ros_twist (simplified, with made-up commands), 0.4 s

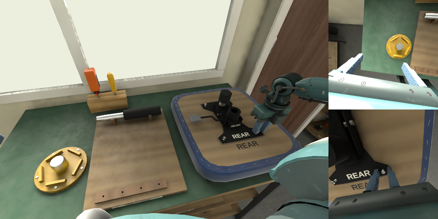R 333 -533 90, 0 -1 -100, -16 -99 1, 24. L 474 291 278, 29 8 -95, -29 -94 -17, 110. Base. Head -23 42. Camera 107 -33 552, 69 -29 -66, -39 -92 0

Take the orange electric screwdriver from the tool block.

right_twist: {linear: {x: 0.000, y: 0.000, z: 0.047}, angular: {x: 0.00, y: 0.00, z: 0.00}}
right_gripper: {position: 0.024}
left_twist: {linear: {x: 0.000, y: 0.000, z: 0.000}, angular: {x: 0.00, y: 0.00, z: 0.00}}
left_gripper: {position: 0.110}
cmd_vel: {linear: {x: 0.000, y: 0.000}, angular: {z: 0.000}}
head: {pan: 0.00, tilt: 0.00}
